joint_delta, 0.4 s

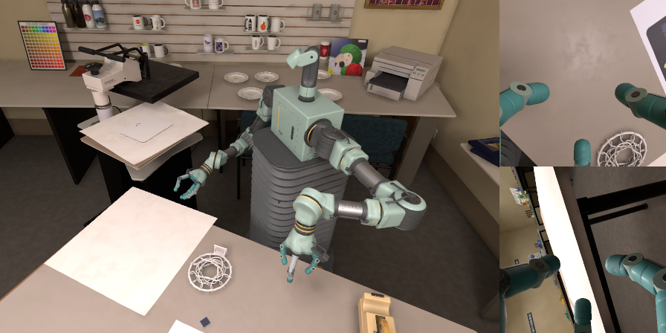R joints 5 27 -25 108 22 -36 -114, 550 -160 15, 87 36 -35, -49 51 -70, 49, tips 0 -33 147, 28 17 146, -28 16 147. L joints 98 94 -92 123 113 -108 -76, 354 515 199, 20 17 -96, 74 62 26, 70, tips 0 43 147, 38 -22 147, -37 -22 147. Torso joints 325. Base. Camera 738 978 1054, -34 -71 -61, -91 42 2

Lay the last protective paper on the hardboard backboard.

R535457505420540532549492t500505499i496497499m505497499 L500500500500500500500499t500500500i500500500m500499500 B500500500
